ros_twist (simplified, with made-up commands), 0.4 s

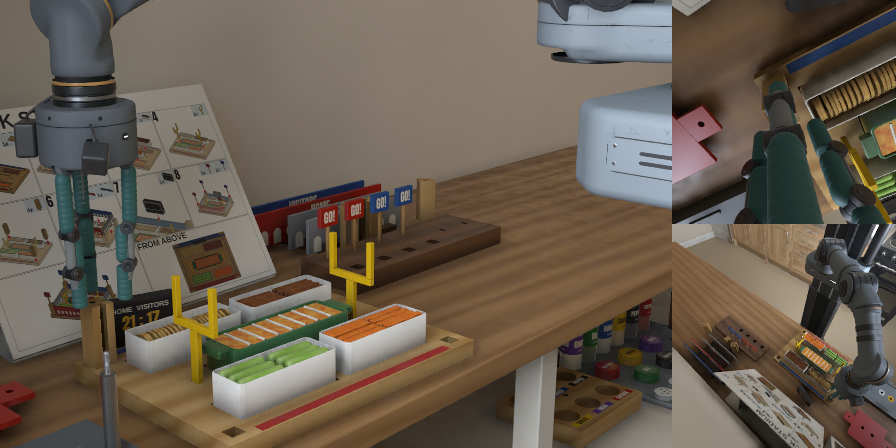R 566 426 107, 1 0 -100, 27 -96 0, 40. Base. Camera -330 960 456, 68 -68 -27, -71 -71 0

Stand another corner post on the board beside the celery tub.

twist: {linear: {x: 0.029, y: -0.129, z: 0.106}, angular: {x: 0.00, y: 0.00, z: 0.23}}
gripper: {position: 0.040}
cmd_vel: {linear: {x: 0.000, y: 0.000}, angular: {z: 0.000}}
